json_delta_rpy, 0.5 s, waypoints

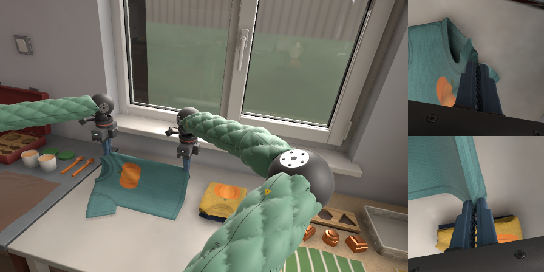R 893 -216 123, 0 0 -100, 100 -5 0, 4. L 911 134 123, 0 0 -100, 100 -5 0, 3. Base. Camera 104 -405 686, 88 15 -46, 20 -98 7

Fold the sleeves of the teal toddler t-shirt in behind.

{"right": {"position": {"x": 4.6, "y": -0.4, "z": 10.9}, "rotation": {"roll": 0.2, "pitch": -0.4, "yaw": 0.7}}, "left": {"position": {"x": 4.7, "y": 0.2, "z": 11.5}, "rotation": {"roll": -0.1, "pitch": -0.2, "yaw": 0.4}}}
